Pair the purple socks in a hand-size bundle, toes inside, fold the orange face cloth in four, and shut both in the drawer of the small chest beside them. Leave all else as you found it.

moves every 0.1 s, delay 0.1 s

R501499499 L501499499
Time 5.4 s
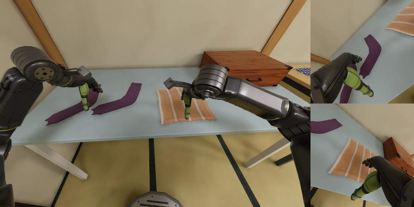C543 R533585339501600500508500600096t515488623i521606624m504606625r487607622l472604602e601562295 L433577342501600500493500400096t515512623i521394624m504394625r487393622l472396602e382575281 E505543

B502501504
B509503513
B518506527
B527509541
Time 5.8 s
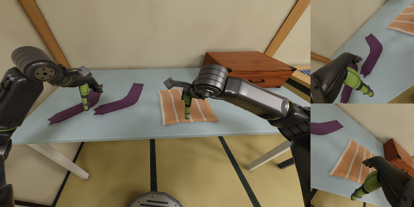C543 R533585339500600500508500600096t515488623i521606624m504606625r487607622l472604602e601562295 L433577342501600500493500400096t515512623i521394624m504394625r487393622l472396602e382575282 E505543

B534512552
B540514561
B545517569
B548518574
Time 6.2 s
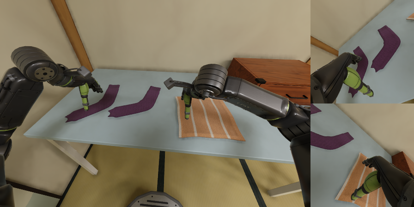C543 R533585339500600500508500600096t515488623i521606624m504606625r487607622l472604602e603562290 L433577342501600500493500400096t515512623i521394624m504394625r487393622l472396602e384575281 E505543

B549519576
B548519575
B546518572
B543516566
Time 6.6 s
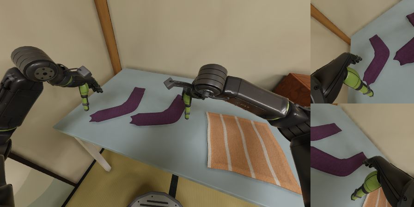C543 R533585339501600500508500600096t515488623i521606624m504606625r487607622l472604602e603562289 L433577342501600500493500400096t515512623i521394624m504394625r487393622l472396602e384575281 E505543

B538514559
B532511549
B524508537
B515505524
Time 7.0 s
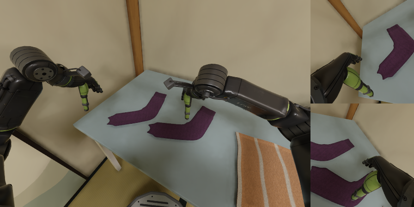C543 R533585338501600500508500600096t515488623i521606624m504606625r487607622l472604602e602561292 L433577341501600499493500400096t515512623i521394624m504394625r487393622l472396602e383575280 E505543

B506502511
hold
hold
hold
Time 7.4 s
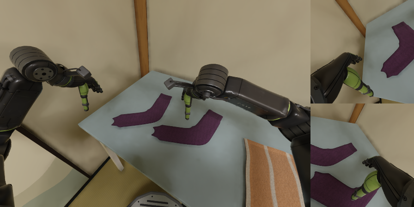C543 R533585339501600500508500600096t515488623i521606624m504606625r487607622l472604602e601561295 L433577341501600500493500400096t515512623i521394624m504394625r487393622l472396602e382575280 E505543

hold
hold
hold
hold
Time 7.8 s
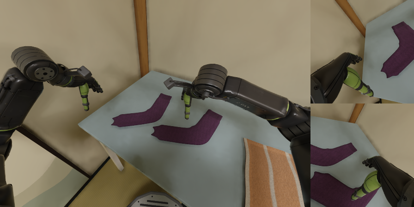C543 R533585339501600500508500600096t515488623i521606624m504606625r487607622l472604602e601562295 L433577342501600500493500400096t515512623i521394624m504394625r487393622l472396602e382575280 E505543

E499501
E486507
E465517
E448525
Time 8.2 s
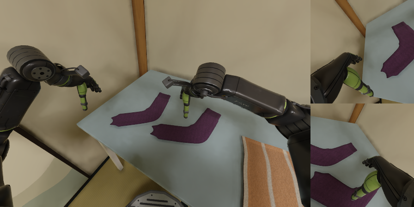C544 R530585340501600500505500600096t515488623i521606624m504606625r487607622l472604602e599561298 L430577340501600500495500400096t515512623i521394624m504394625r487393622l472396602e381575277 E503544

E450524
hold
hold
hold
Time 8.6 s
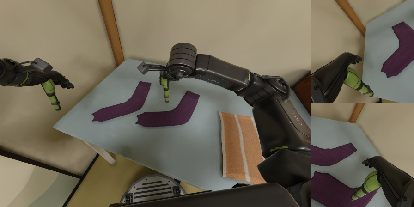C549 R509583345501600500486500599096t515488623i521606624m504606625r487607622l472604602e585560317 L410575326501600500514500401096t515512623i521394624m504394625r487393622l472396602e374573256 E493549

hold
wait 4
R499500499499500501500
R496502497497500503500
R493504494495500506500e502502499
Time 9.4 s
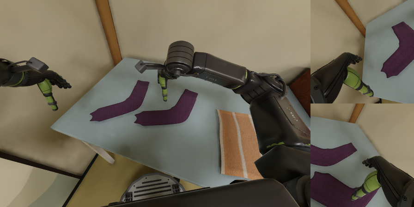C549 R507583345500600500485500599096t515488623i521606624m504606625r487607622l472604602e584560317 L409575325501600500515500401096t515512623i521394624m504394625r487393622l472396602e374573254 E492549

R489506492492500509500e501502499
R486506490490501511500e502503499
R482507487487502514500e501504499
R479505484484503517500e503505498
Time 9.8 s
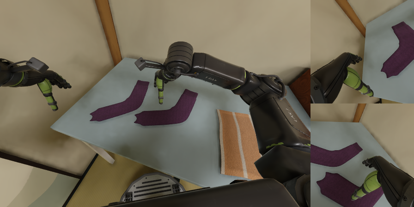C549 R502586341488599488485510598096t515488623i521606624m504606625r487607622l472604602e584561317 L409575325501600500515500401096t515512623i521394624m504394625r487393622l472396602e374573254 E492549

R477504482481504519500e502506498
R474500481478506521500e502507498
R473496480474508523500e503509497
R472489481471510525500e505509496
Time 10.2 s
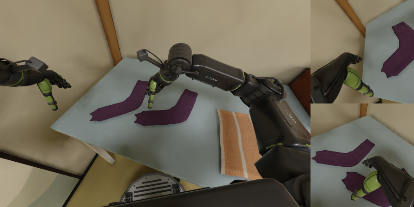C549 R491587333462585464485533593096t515488623i521606624m504606625r487607622l472604602e585563317 L409575325501600500515500401096t515512623i521394624m504394625r487393622l472396602e374573254 E492549

R472482484467512526500e505510496
R473475488464515527500e504510496
R475469495460517528500e504509496
R480463505456519528500e505511495
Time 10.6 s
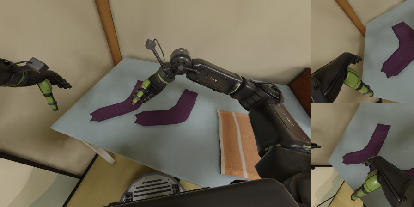C549 R477579325428540443481567571096t515488623i521606624m504606625r487607622l472604602e586567315 L409575325501600500515500401096t515512623i521394624m504394625r487393622l472396602e374573254 E492549

R486460517453521528500e504512495
R493459530450523528500e505512494
R501462543446524528500e505512494
R511469556444525528500e504512494
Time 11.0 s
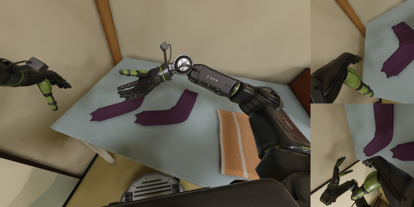C549 R469560333411472465463590523096t515488623i521606624m504606625r487607622l472604602e588572313 L409575325501600500515500401096t515512623i521394624m504394625r487393622l472396602e374573254 E492549

R517475567442525529500e502509496
R520478574440524531500e495507500
R523485577438523533500e489505504
R527498577437521534500
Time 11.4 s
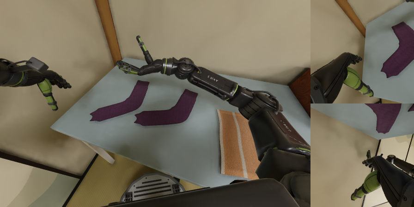C549 R475547364433438540426562472096t515488623i521606624m504606625r487607622l472604602e588575312 L409575325501600500515500401096t515512623i521394624m504394625r487393622l472396602e374573254 E492549

R531514572438521535500
R533529564439521536500
R533542554440521536500
R530551542441521536500
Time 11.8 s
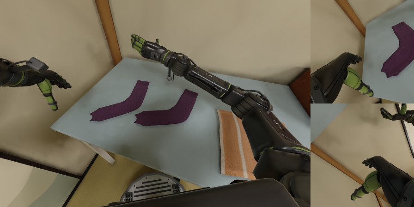C549 R489554397478484596404487476096t515488623i521606624m504606625r487607622l472604602e583577314 L409575325501600500515500401096t515512623i521394624m504394625r487393622l472396602e374573254 E492549

R526557528443522535500e487502504
R521561514446523533500e488501504
R512558503449523530500e486499505
R489548496456521523500e472492512
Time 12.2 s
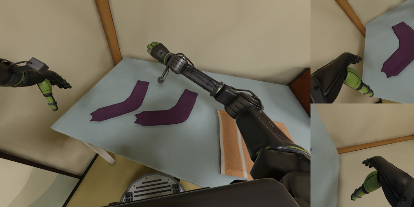C549 R501582411498560580426445539096t515488623i521606624m504606625r487607622l472604602e578578315 L409575325501600500515500401096t515512623i521394624m504394625r487393622l472396602e374573254 E492549

R467532492464519515500e458481517
R459520489470519509500e450475517
R463511486475520506500e453473512
R471506485480520504500e458474508 L501499499
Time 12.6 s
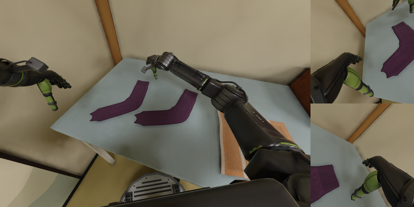C549 R493599407495591540454462580096t515488623i521606624m504606625r487607622l472604602e563571320 L409575325501600500515500401096t515512623i521394624m504394625r487393622l472396602e374573254 E492549

R478500486484520502500e461475504
R483496486487520501500e463475502
R486493487490519501500e466479500
R490491488492517500500e470482498
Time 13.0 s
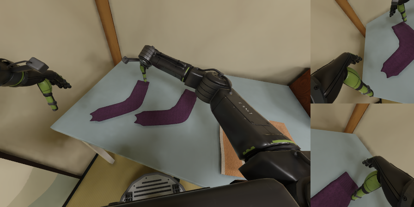C549 R480601399498599511486489598096t515488623i521606624m504606625r487607622l472604602e546561323 L410575325501600500515500401096t515512623i521394624m504394625r487393622l472396602e374573254 E492549

R492491489494515499500e474482496
R494490491496512499500e478485496
R497491492498510499500e483491497
R498493494498508500500e487493497
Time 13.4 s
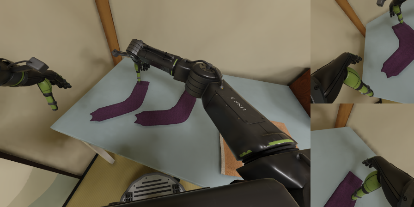C549 R476598395500600502509498600096t515488623i521606624m504606625r487607622l472604602e536553321 L410575325501600500515500401096t515512623i521394624m504394625r487393622l472396602e374573254 E492549

R499495496499505500500e491495497
Re494498499
hold
R501498499500500500500
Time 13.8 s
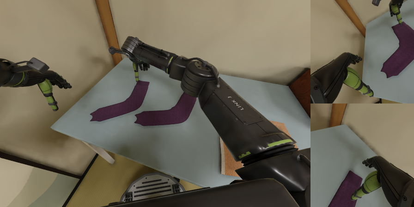C549 R476596393500600500517500599096t515488623i521606624m504606625r487607622l472604602e532551321 L410575325501600500515500401096t515512623i521394624m504394625r487393622l472396602e374573254 E492549

hold
hold
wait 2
R502499498
hold
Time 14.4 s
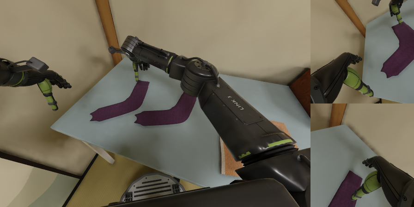C549 R476596393500600500517500598096t515488623i521606624m504606625r487607622l472604602e532551320 L410575325501600500515500401096t515512623i521394624m504394625r487393622l472396602e374573254 E492549

R502498498
hold
hold
R501508499t500504501i500496501m500495500r500495500l500497502 L503501500500503500500t500496501i500504501m500505500r500505500l500503502
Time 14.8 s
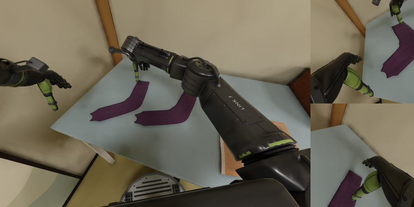C549 R476596393500600500517500599096t515488623i521606624m504606625r487607622l472604602e533551321 L410575325501600500515500401096t515512623i521394624m504394625r487393622l472396602e374573254 E492549

R501518499t500512501i500488501m500488500r500488500l500491505 L505504500500506500500t500489501i500512501m500512500r500512500l500509505
R502523500t500511501i500486501m500488500r500488500 L508508501500511500500i500514501m500512500r500512500
R502520500t500513500i500488500m500488500r500488500l501491504 L510510502500514500500t500487500i500512500m500512500r500512500l501509504
R501511499t500512500i500489500m500488500r500488500l501490503 L511512502500516500500t500488500i500511500m500512500r500512500l501510503
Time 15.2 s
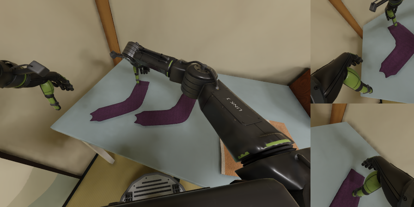C549 R476602393500600500517500599082t515498624i521594626m504596625r488596622l472597606e533554321 L411577326501600500506500400083t515503624i521406626m504404625r488404622l472403606e374574253 E492549

R501503499t500512500i500489500m500488500r500488500l501490502 L512512503501517500500t500487500i500511500m500512500r500512500l501510502
Rt500512500i500489500m500488500r500488500l500492501 L513513503501518500500t500488500i500511500m500512500r500512500l500508501
R501499499t500510500i500496500m500498500r500495500l500495500 L512514502500518500500t500489500i500503500m500502500r500505500l500505500
Rt500502500i500497500m500496500r500496500l500496500 L512514502500518500500t500498500i500503500m500504500r500504500l500504500
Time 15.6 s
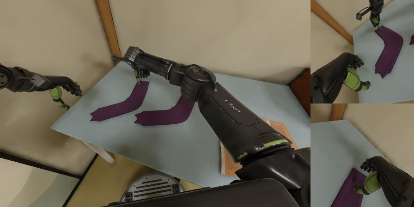C549 R476606393500600500517500599055t515512624i521581626m504582625r488582622l473585609e533556321 L416583327501600500481500402055t515488624i521419626m504418625r488418622l473415609e375577252 E492549

Rt500502500i500497500l500496500 L513513503500518500500t500497500i500504500l500504500
Rt501516497i500489498m500493499 L513513503500518500500t501483497i500513498m500508499
Rt500500499i500499500m500499500 L512514502500518500500t500494499i500503499m500502499
Rt500497500m500499500 L512514502500518500500t500503500i500497500m500499500
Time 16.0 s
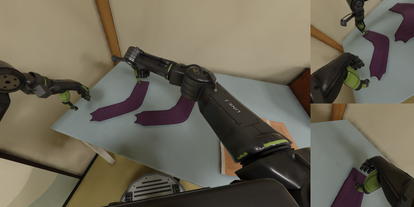C549 R476606393500600500517500598047t515516624i521577626m504578625r488578622l473581609e533556321 L420589329501600500458500409046t515483624i521423626m504422625r488422622l473419609e376581253 E492549

Rm500501500 L512513502501518500500m500498501
L512513503501518500500
L512513503500518500500
L512513502500518501500
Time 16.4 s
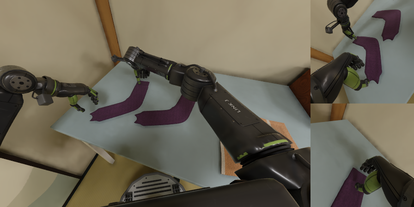C549 R476606393500600500517500599045t515516624i521577626m504577625r488578622l473580609e533556321 L426596330501600500433501426045t515482624i521423625m504423626r488422622l473420609e379584255 E492549

L512513502500517501500
L511513502500516500500
L510511502500515500500
L508508502500512500500
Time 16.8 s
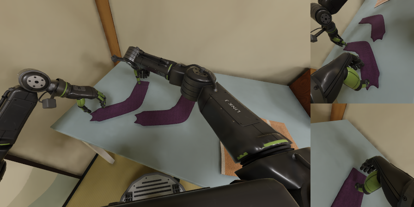C549 R476606393500600500517500599046t515516624i521577626m504577625r488578622l473580609e533556320 L430602331500600500416500445045t515483624i521423625m504423626r488422622l473420609e382587259 E492549

L506505501500508500500
L504502500500504500500
L502500499
hold
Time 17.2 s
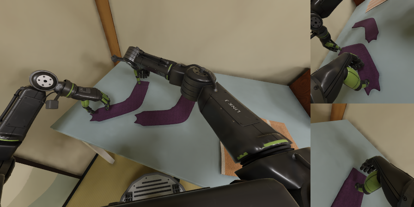C549 R476606393500600500517500599046t515516624i521577626m504577625r488578622l473580609e533556320 L433605332500600500410500457045t515483624i521423625m504423626r488422622l473420609e384588262 E492549

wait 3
L501498499
hold
hold
L501498499
hold
hold
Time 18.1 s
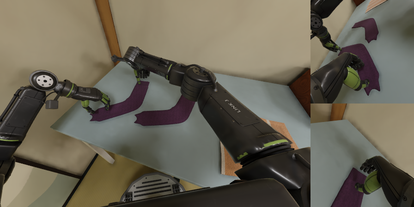C549 R476606393500600500517500599046t515516624i521577626m504577625r488578622l473580609e533556320 L433605332500600500410500457045t515483624i521423625m504423626r488422622l473420609e384588262 E492549

R503505498500501500500 L501506499500501500500
R505513497500502500500 L501513498500502500500
R505518498 L502518498
R504518498 L501518499501501500500
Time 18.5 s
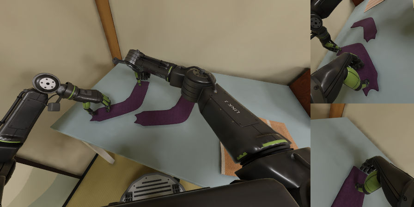C549 R477609392500600500519500598046t515516624i521577626m504577625r488578622l473580609e533558321 L433608332500600500409500458045t515483624i521423625m504423626r488422622l473420609e384589261 E492549

R503515498 L501515499
R503514498i500501500m500501501e500503499 L500511499
R502515499499501500500e498503499 L500512500m500499500
Rt499500501
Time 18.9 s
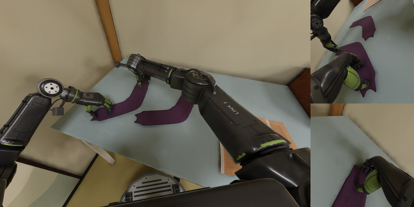C549 R477612394500600501519499598045t516517624i521577625m504577624r488578622l473580609e533560322 L433613333501600502409502459045t515483624i521423625m504423625r488422622l473420609e384591260 E492549

Lt500501501
Rt499499501
Rt499504500i500495500m500496501r500495500l500495500 Lt500496501i500504501m500504501r500505500l500505500
R502515499 L501512501
R502515498i500495500r500495500l500495500 L502512501t500496500i500505500m500505500r500505500l500505500
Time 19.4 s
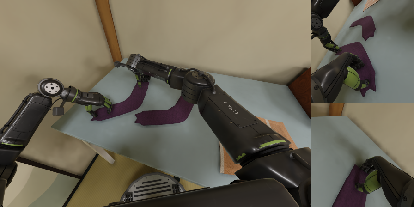C549 R477612393499600501519499598043t516517624i521575625m504576625r488576622l473577609e533560322 L433613333500600502409501458044t515483624i521424626m504425625r488424622l473423609e384591261 E492549

R502514497t499504500i500495500m500496501r500495500l500495500 L502512501t500495500i500506500m500505500r500505500l500505500
R501513497i500495500m500496501r500495500l500495500 L502512501t501499500i500506500m500505500r500505500l500505500
R501513497t499503500i500495500r500495500l500495500 L502511501m500505500r500505500l500505500
R501512497t499498500i500495500m500496501r500495500l500495500 L502510501i500506500m500505500r500505500l500505500
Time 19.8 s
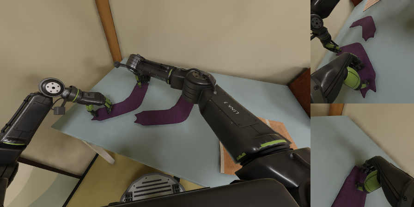C549 R477612392499600501520499598034t516521624i521570625m504570624r488569622l473571609e534560322 L434612333501600502409501459040t514484625i521428626m504430625r488430622l472429609e384591261 E492549

Ri500495500m500497501r500495500l500495500 L502510501i500506500m500505500r500505500l500505500
R501511497i500495500m500497501r500495500l500495500 L502510501i500506500m500505500r500505500l500505500
R501510496i500495500m500497501r500494500l500495500 L502509501i500506500m500505500r500505500l500505500
R501510495i500495500m500497501r500494500l500495500 L502509501i500506500m500505500r500505500l500505500
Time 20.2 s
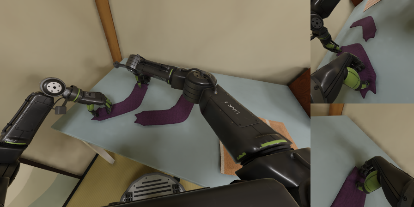C549 R477612391499600501520499598028t516522623i521564625m504565624r488563622l472565609e534560322 L435612334501600502409501459036t514486625i521434626m504436625r488436622l472435609e385591261 E492549

R500509495i500495500m500497501r500494500l500495500 L502508501i500506500m500505500r500505500l500505500
R500509495i500495500m500497501r500494500l500495500 L502508500i500506500m500505500r500505500l500505500
R500508496i500495500m500497501r500494500l500495500 L502507500i500506500m500505500r500505500l500505500
R500507496i500495500m500497501r500494500l500495500 L502507500i501506500m500505500r500505500l500505500
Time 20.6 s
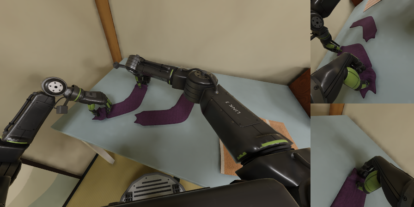C549 R477612390500600501520499598022t516522623i521558625m504560624r488556622l472559609e535560322 L436612334501600501409501459029t515485625i520441626m504442625r488443622l472441609e386592262 E492549

R500507495i500495500m500497501r500494500l500495500 L502506500i501506500m500505500r500505500l500505500
R500506495i500495500m500497501r500494500l500495500 L502506500i500506500m500505500r500506500l501505500
R500505495i500495500m500497501l501495500 L502505500i500506500m500505500r500506500l501506500
R500504496i500495500m500497501l501496500 L502504500i500506499m500505500r500505500
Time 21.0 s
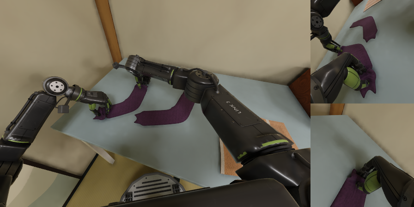C549 R476612389500600501520499598018t515521624i521552625m504554624r487549622l472553609e536559322 L437612334501600501409501459021t515484625i521448626m504448625r487449622l472447609e386592263 E492549

Ri500495499m499497501 Lt500492499i500502499m500501500
Rm499496501 Lt501475495i499508496m500503498
Rm500496501l500499500 L501503499t503461489i498515493m501506496
Rt500505501m500501501 Lt505456482i498520490m501509495
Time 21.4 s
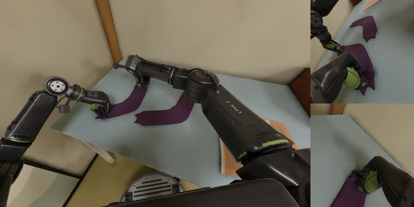C549 R477612388500600501520500598013t515520624i521547625m504549624r488547622l473549609e537559322 L437612334500600501409500459010t515478624i521454624m504452624r487453622l473451609e386592263 E492549

Rt502521497i499492497m500499499 Li497519489m501510495
R501502497t503536489i498484492m500495497 L502500499t505463482m500511495
R503495498t505544481i497480489m501489495 L503493499t505462482
R504484499500501500500 L504482499499501500500t505462482
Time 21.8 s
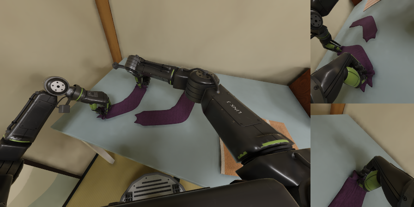C549 R477612388500600500520500598000t515530623i521545624m504546623r488547622l473549609e537559322 L437612334500600501409500459000t515468623i521455624m504454624r488453622l473451609e387592263 E492549

R506467498500502500500t505538482m501491496 L505467498500502500500
R509455495500502500500t505538481m501491495 L507456498501502500500t505464482
R515451492501503500500t505538481 L513452496500503500500i496522488
R523455488500504500500t505539480i497479488e524476502 L520454493500504500500
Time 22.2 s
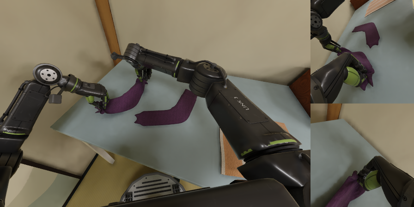C549 R479598386500600500522500598000t515533623i521546624m504545624r488547622l473549609e540554322 L439598333500600501408501461000t515465623i522452625m504455624r488453622l473451609e387587267 E492549

R534465483500505500500 L529465490500505501500
R543477478500505500500 L536477487500505501500t505465481
R547488475499506500500 L540488486500505500500
R549494473499506500500 L540494485499505500500
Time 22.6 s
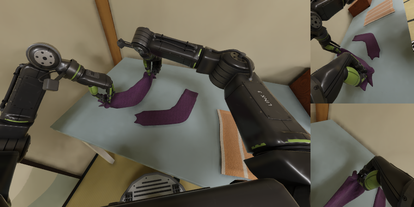C549 R494584379500600501529499596000t515534623i521547625m504545624r488547622l473549609e555546323 L452584329500600501405500468000t515464623i522452625m504454624r488453622l473451609e391581277 E492549

R549498473499505500500 L540497485499505499500
R549499473499505500500e547500489 L541498484500505499500
R549498473499506499500 L541498484501504500500
R549498473499506499500 L541497485500504500500
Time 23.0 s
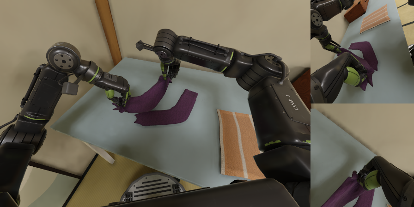C549 R515583368499600501537500593000t515534623i521547625m504545624r488547622l473549609e575547320 L469584323500600500403500475000t515464623i522452625m504454624r488453622l473451609e398582283 E492549

R548498473499505500500e544501480 L541497485500505500500
R548498474499505500500e543492476 L541498485500505500500
R548498473499505500500e543491472 L540497484500505499500
R547500474499506500500e541498470 L539499486500505499500
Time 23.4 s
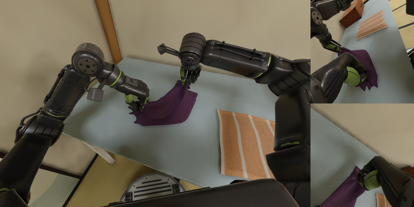C549 R533583359500600501543500590000t515534623i521547625m504545624r488547622l473549609e594546312 L485583318499600500402499481000t515464623i522452625m504454624r488453622l473451609e408582291 E492549

R543505480499506500500 L536505491500505500500
R535513489500505499500 L529513499500505500500
R515522505500503499500 L510522512
R495529518 L492529521500501499500
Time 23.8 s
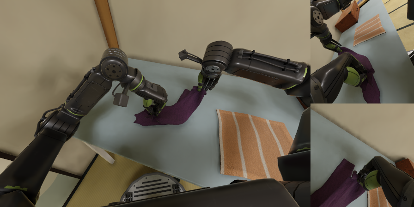C549 R552587351500600501551500586000t515534623i521548625m504545624r488547622l473549609e609547301 L501587315499600500401499489000t515464623i522452625m504454624r488453622l473451609e419583296 E492549

R485531522 L484532523
R485531520 L485531520
R489530516e487510511 L489529516
R492528512 L492528512
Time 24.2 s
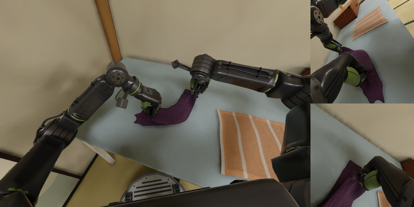C549 R548601360500600500551500586000t515534623i521548625m504545624r488547622l473549609e605552305 L496600324500600500401500489000t515464623i522452625m504454624r488453622l473451609e416589291 E492549

R494523509 L493524509
R494518507 L494518506
R496509503 L497509503
hold
